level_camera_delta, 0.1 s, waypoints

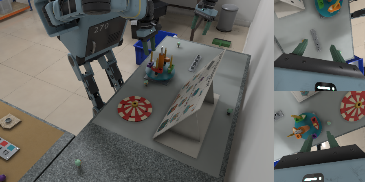R 69 562 944, 16 98 -15, -63 -2 -78, 48. L 340 518 1090, -21 97 -13, -54 0 84, 77. Base. Camera 1549, 0 66 75, 100 0 0

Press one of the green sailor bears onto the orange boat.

R490530460500512499495 L500499500500500499500 B500500500
